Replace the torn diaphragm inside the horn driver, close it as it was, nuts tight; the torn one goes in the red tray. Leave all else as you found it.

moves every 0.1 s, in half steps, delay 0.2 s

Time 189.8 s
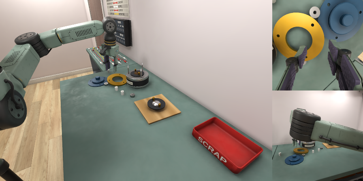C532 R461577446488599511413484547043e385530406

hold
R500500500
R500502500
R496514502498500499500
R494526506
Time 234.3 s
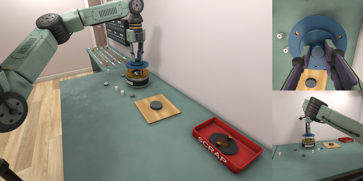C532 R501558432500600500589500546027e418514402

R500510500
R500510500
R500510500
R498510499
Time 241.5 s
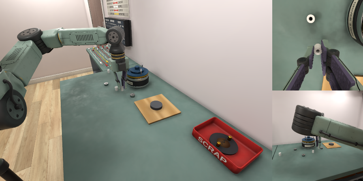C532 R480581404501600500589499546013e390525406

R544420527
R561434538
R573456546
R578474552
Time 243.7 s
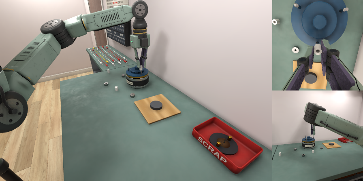C532 R506562420500600500589500546013e419519404

R500510500
R500510500
R500512500
R500512500
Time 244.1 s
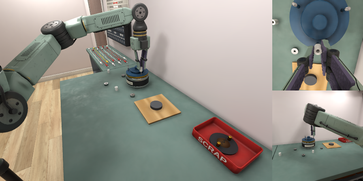C532 R506564420500600500589500546013e419520404

R500512500
R500512500
R500512500
R500510500
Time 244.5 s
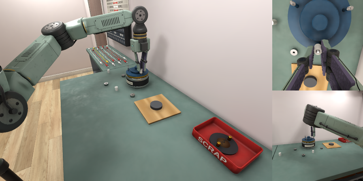C532 R506567420500600500589500546013e418521405

R500510500
R500512500
R500512500
R500500500
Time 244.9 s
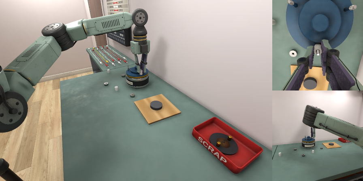C532 R506569420500600500589500546013e418522405

hold
hold
hold
hold
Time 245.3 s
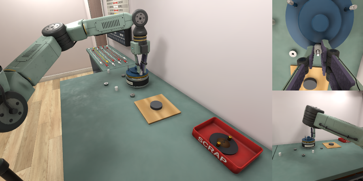C532 R506569420500600500589500546013e418522405

hold
R500500500500500500513
hold
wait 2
R500498500
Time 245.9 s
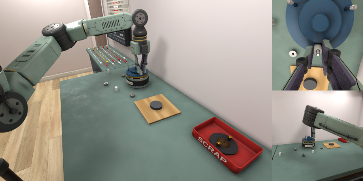C532 R506569420500600500589500546017e418522405

R500482500
R498460499500500500504
R489448498
R476452496
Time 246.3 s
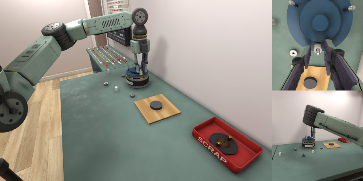C532 R506567420500600500589500546027e418521405

R451468494
R428486489
R412502487
R402516485499500502500
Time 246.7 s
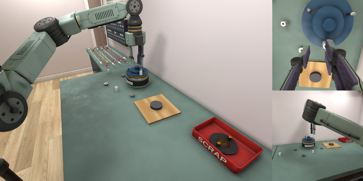C532 R499558419500600501589499546031e413517404

R402536485
R412556487
R436576491
R457590493e451548506
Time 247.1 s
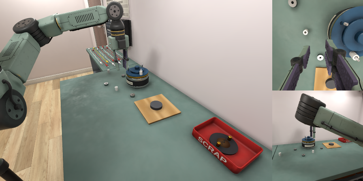C532 R481562417500600501589499546031e393517403

R476580496
R489558498
R498530499
R500510500
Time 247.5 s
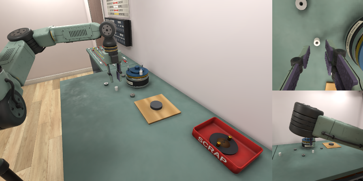C532 R471578415500600500589500546031e381525404

R500502500
hold
hold
R500512500
R500528500
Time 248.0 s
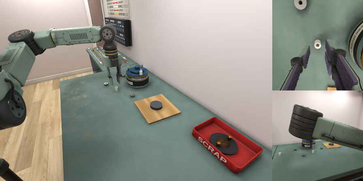C532 R470582415500600500589500546031e381527405

R500536500
R500534500
R500522500
hold
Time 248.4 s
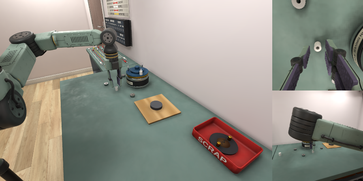C532 R470587415500600500589500546031e381529405

hold
R500500500500500500479
hold
hold
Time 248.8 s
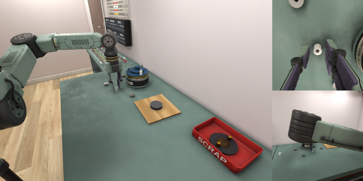C532 R470590415500600500589500546031e381530405

hold
hold
hold
hold
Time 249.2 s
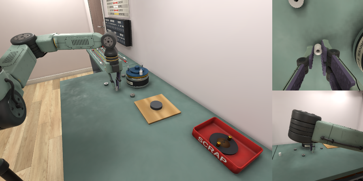C532 R470590415500600500589500546014e381530405

hold
R500476500
R500446500
R502418501
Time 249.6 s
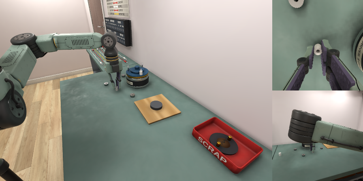C532 R470590415500600500589500546014e381530405

R504402505
R517398514
R532402524
R552420537e569474505
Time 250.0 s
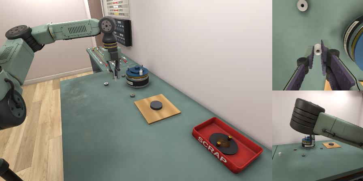C532 R471571416500600500589500546014e382523403

R571440549
R583464560
R586484562
R591494565
